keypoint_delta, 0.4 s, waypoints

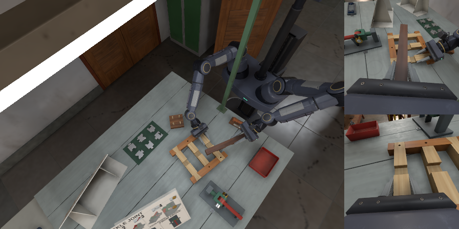R 131 1228 411, 46 63 -62, -80 0 -60, 40. L 285 1073 363, -72 63 -29, -37 0 93, 30. Base. Camera 1251, -7 89 45, 100 8 0

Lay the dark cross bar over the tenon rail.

R500502500512500510487500491 L500500500511499472489499527 B500500500
